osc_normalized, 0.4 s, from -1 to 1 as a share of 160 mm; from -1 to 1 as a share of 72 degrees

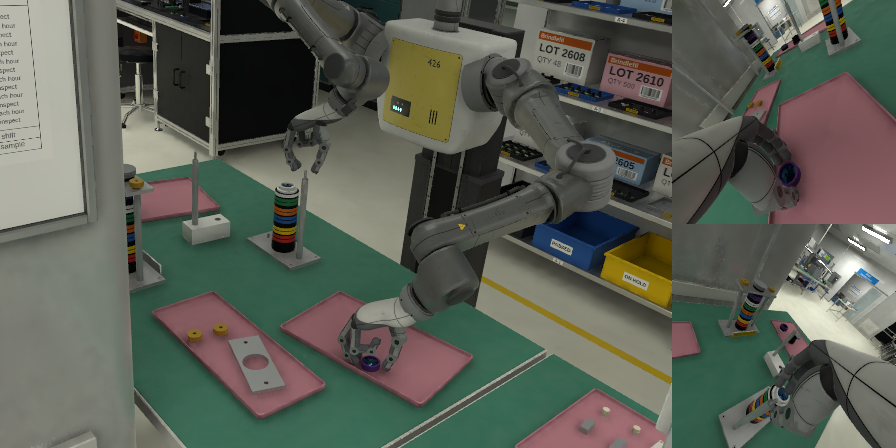R 517 19 235, 0 -1 -100, 45 -89 0, 26, tips 15 29 134, 26 71 135, 6 70 135, -11 45 66. L 680 391 22, 0 -1 -100, -46 89 -1, 39, tips 14 -23 134, 26 -79 135, 7 -79 135, -11 -44 71. Base. Camera 1482 1000 755, -67 -61 -43, -70 71 9

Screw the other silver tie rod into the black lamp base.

[0.190, -0.349, 0.265, 0.006, 0.002, 0.236, 0.47, 0.000, 0.000, 0.000, 0.000, 0.000, 0.000, 0.000, 0.006, -0.001, 0.000, -0.005, 0.018, -0.001, 0.000, 0.000, 0.000, 0.000, 0.000, 0.23, 0.000, 0.000, 0.000, 0.000, 0.000, 0.000, 0.000, 0.000, 0.000, 0.000, 0.000, 0.000, 0.000, 0.000, 0.000]
